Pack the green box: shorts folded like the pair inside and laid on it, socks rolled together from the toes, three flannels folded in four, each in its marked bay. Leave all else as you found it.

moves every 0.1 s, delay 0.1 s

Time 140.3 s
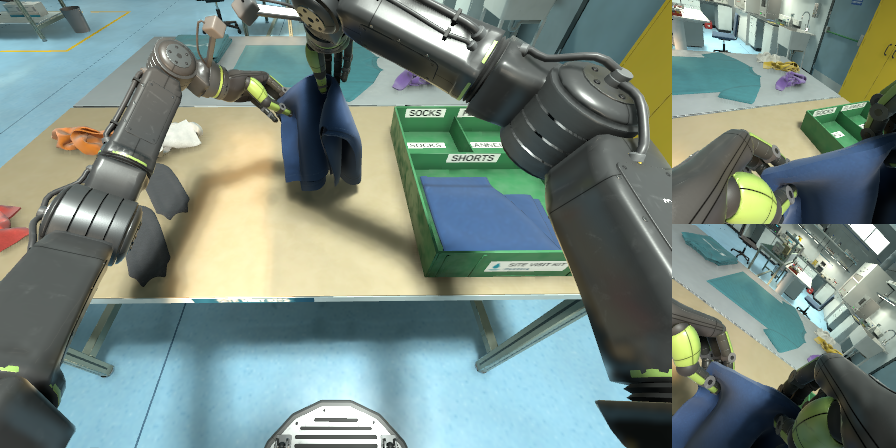C550 R494560386500598521500479598003t513543622i523561626m504562626r487557622l473556610e558537311 L475577394573567485479500402000t518453621i525437627m504448623r488447622l472446609e422570307 E500550

hold
Li495526490
R501497496500497500500 L500496495501501502500t502473484
R501497492499492500500 L498492490502502504500t502473484i496527489
R502497489499489500500 L497490487503502506500i498528489m501505498
R502497489499488500500 L497489486503503507500
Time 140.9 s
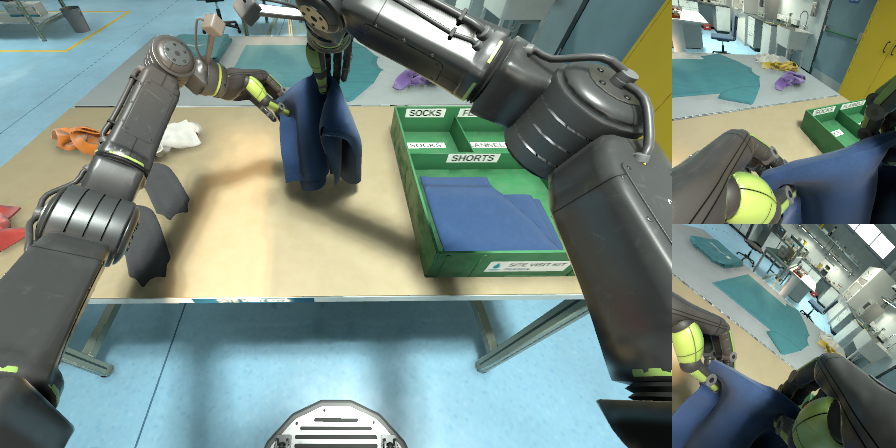C550 R494559385499598520494480598003t513543622i523561626m504562626r487557622l473556610e560537311 L474575393571569485478501402000t517453622i522436627m504447623r488448622l472446609e420570306 E500550

R502497489499488500500 L497489486503503507500
R502497490499489500500r501497499 L496489487504503506500
R501497490499489500500 L496490487503503506500
R501497489499488500500 L497490486503503506500
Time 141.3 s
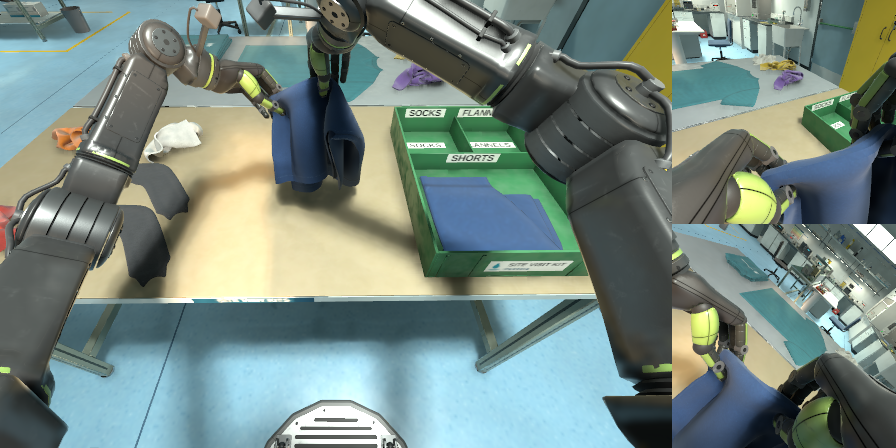C550 R494559381496598519478481596003t514543622i523561626m504562626r487557622l473556610e566538311 L472572388563576486474503403000t518453622i521436627m504448623r488448622l472446609e416570305 E500550

R501497489499488500500 L497489486503503506500
R501497490499488500500 L497490486503503507500
R501497490499488500500 L498489486503502507500
R502497489499489500500e509500498 L499489485503502506500
